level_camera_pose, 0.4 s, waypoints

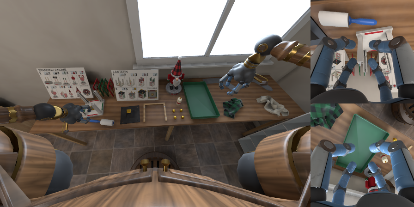R 491 525 461, 0 100 1, -97 0 25, 54, tips 0 -37 179, 37 1 179, 0 37 179, -37 0 179. L -519 682 347, 0 91 41, -72 29 -63, 51, tips 0 36 179, 36 0 179, 0 -35 178, -36 0 178. Base. Head 0 57. Camera 868, 0 84 54, 100 0 0
R623631365500600501403500525054t500500500i500500500m500500500r500500500 L370671337500591541428529437051t500500500i500500500m500500500r500500500 B500500500 E500500

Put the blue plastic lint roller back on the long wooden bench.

Ri501500500r499500500 L370643339501591541428529437051t500499499i499501499m500500499 B501500500
